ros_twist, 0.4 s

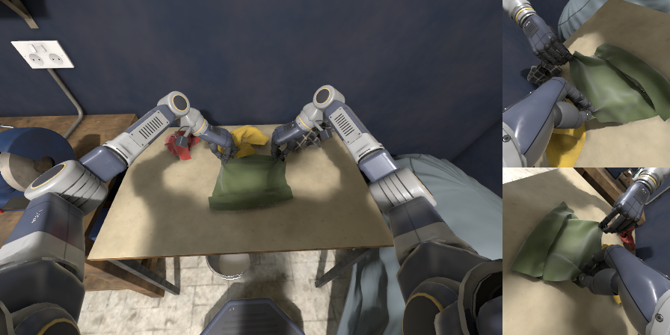R 592 -140 881, 0 -1 -100, -1 100 -1, 0, tips 20 52 122, 21 66 125, 5 47 125, -12 51 122, -28 53 109. L 592 69 880, 1 0 -100, -1 100 0, 0, tips 12 -47 123, 22 -54 127, 3 -63 125, -13 -51 121, -27 -53 109. Base. Head -3 50. Camera 112 -4 1402, 64 -3 -77, -5 -100 0

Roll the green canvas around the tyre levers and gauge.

right_twist: {linear: {x: -0.072, y: 0.006, z: 0.066}, angular: {x: 0.00, y: 0.00, z: 0.00}}
right_gripper: {position: 0.000}
right_thumb: {thumb_x: 0.000, thumb_y: 0.000, thumb_z: 0.000}
right_index: {index_x: 0.000, index_y: 0.000, index_z: 0.000}
right_middle: {middle_x: 0.000, middle_y: 0.000, middle_z: 0.000}
right_ring: {ring_x: 0.000, ring_y: 0.000, ring_z: 0.000}
right_little: {little_x: 0.000, little_y: 0.000, little_z: 0.000}
left_twist: {linear: {x: -0.079, y: 0.005, z: 0.066}, angular: {x: 0.00, y: 0.01, z: -0.02}}
left_gripper: {position: 0.000}
left_thumb: {thumb_x: 0.000, thumb_y: 0.000, thumb_z: 0.000}
left_index: {index_x: 0.000, index_y: 0.000, index_z: 0.000}
left_middle: {middle_x: 0.000, middle_y: 0.000, middle_z: 0.000}
left_ring: {ring_x: 0.000, ring_y: 0.000, ring_z: 0.000}
left_little: {little_x: 0.000, little_y: 0.000, little_z: 0.000}
cmd_vel: {linear: {x: 0.000, y: 0.000}, angular: {z: 0.000}}
head: {pan: 0.00, tilt: 0.00}
